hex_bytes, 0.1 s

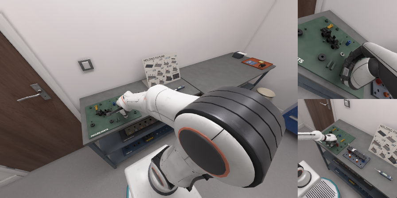R -184 616 454, 0 100 0, -49 0 87, 27, tips 21 41 176, 34 89 178, 9 91 177, -14 57 88, -30 57 79. Base. Head -28 45. Camera 657, 0 70 71, 100 0 0

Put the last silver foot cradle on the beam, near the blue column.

800800800800800800E8A80080080080080080080080080080180C7E37F78077F0800800800800800
